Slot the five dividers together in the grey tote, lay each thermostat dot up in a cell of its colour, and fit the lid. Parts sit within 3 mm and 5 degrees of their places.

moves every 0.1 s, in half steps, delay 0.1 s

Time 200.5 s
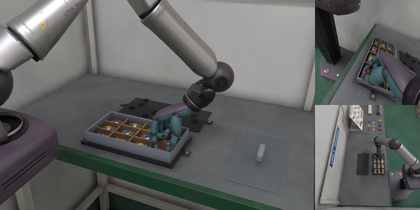C526 R505615428487594469408501540007t517533624i515565626m507544574r490540566l479539559e477506432

Rt498501499i500494498
Rt499506498i502488497m500500499r500500499l500500499
Rt499511496i502483495m500500497r500500497l500500497
Rt499513496i503481495
R497506495i503482494m500500497r500500497l501500497
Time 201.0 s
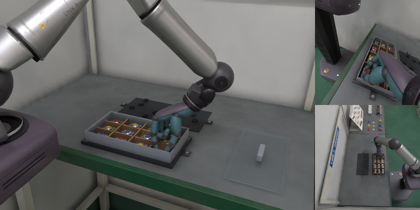C526 R505615428487594469408500540004t518535624i515564626m507544572r490540563l479539557e477506432

R499502496m500500497r500500497
R497498495m500500497l501501498
R497496495m500500497r500500497l500500498
hold
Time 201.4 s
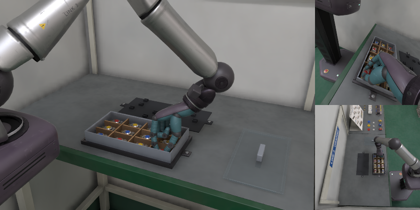C526 R505615428486594469408500540004t518535624i516564626m507544568r490540560l479540554e477506432

Rm500500497r500501497l500500498
Rt499508498i502487496m500500497l500501498
Rt499504499i501491498m500500497
Rm500501498r500502499l500501499
